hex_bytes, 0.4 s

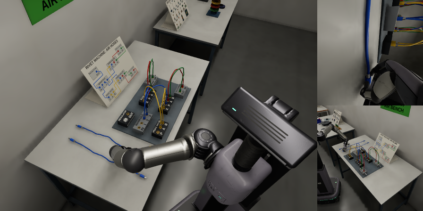R -24 1114 553, 59 72 -37, 53 0 85, 10, tips 14 23 90, 14 55 92, 6 36 59, -8 34 53. Base. Camera 1118, 3 76 65, 100 -4 0

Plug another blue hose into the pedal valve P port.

816803811800800800E3E8008008008008008007F37F580B800804811800800800
